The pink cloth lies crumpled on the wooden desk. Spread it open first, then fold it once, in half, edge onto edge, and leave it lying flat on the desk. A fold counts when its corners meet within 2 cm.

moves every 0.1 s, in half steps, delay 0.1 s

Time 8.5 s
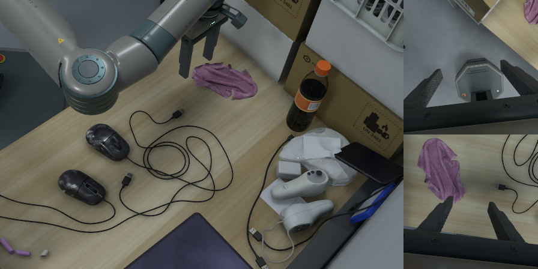C555 R525743469499600501433500426077e470689406 L506700550500600500502500400128e491647632

R550546562
R529526537500498497500
hold
hold
hold
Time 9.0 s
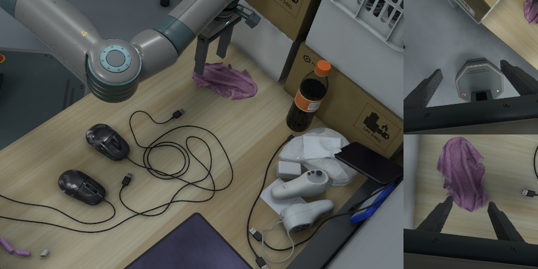C555 R535751480500600500433500425077e478693417 L506700550500600500502500400128e491647632

hold
hold
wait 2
R499496502
hold
hold
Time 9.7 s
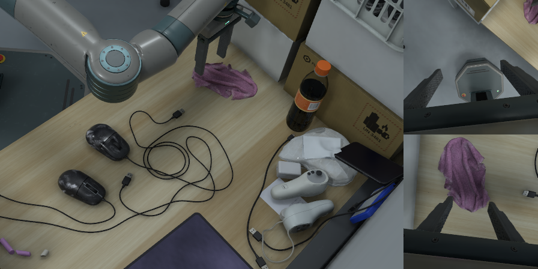C555 R535751480501600501434501425077e478693417 L505700550500600500502500400128e491647632

R501532506
R501564508500498500500
R499580507
R499570504
R499544502
R497522503
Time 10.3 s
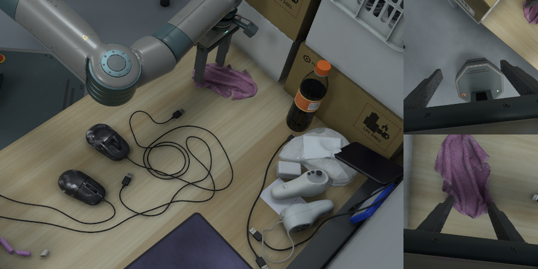C555 R535761481500600501434501425077e477698418 L506700550500600500502500400128e491647632

R499508502
hold
hold
R499504502
R496502502500502500511
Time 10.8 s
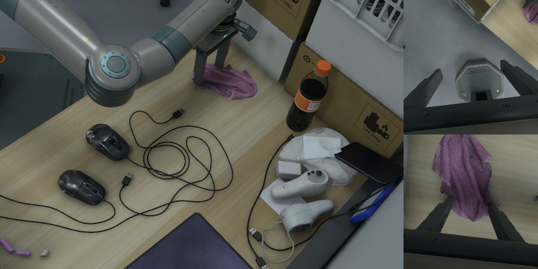C555 R535763481500600500434501425077e477700419 L505700550500600500502500400128e491647632

R490502509500514500500
R482500516500526500512
R474500522500536500500
R468500526500538500513
R467500527500538500500e502508507
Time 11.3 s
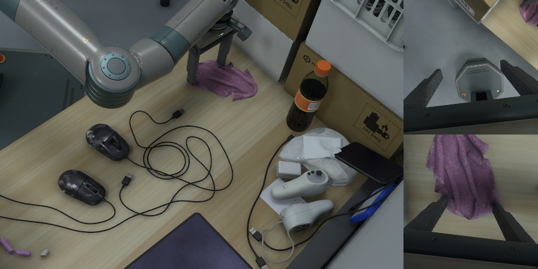C555 R533763483501600501425501434112e477701419 L506700550500600500502500400128e491647632

R468500526499534502514
R468500526499530502500
R471500525499526502500
R476500519502520501500
hold
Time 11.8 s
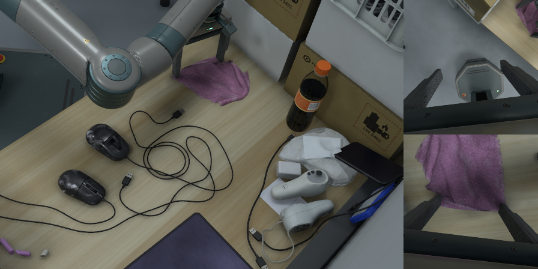C555 R528763488501600500413501451127e477702419 L505700550500600500502500400128e491647632

hold
hold
R496500502499500502500
hold
hold
R500462500
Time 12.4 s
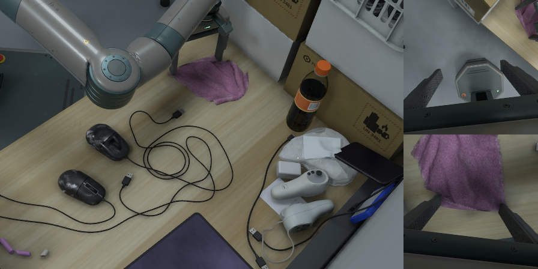C555 R527763489501600500411501454127e477703420 L505700550500600500502500400128e491647632

R503426497499496502500
R509410492500474500500
R514418486500450500500
R519438480500428500500
R526450475499416502500
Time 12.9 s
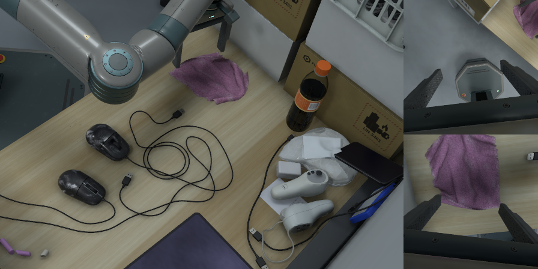C555 R528754488501600500414501449127e478697419 L506700550500600500502500400128e491647632

R529456472499410502500e508460496
R530458470499408502500
R531458469500408500500
R531458469500408500500
R531458469498408499500
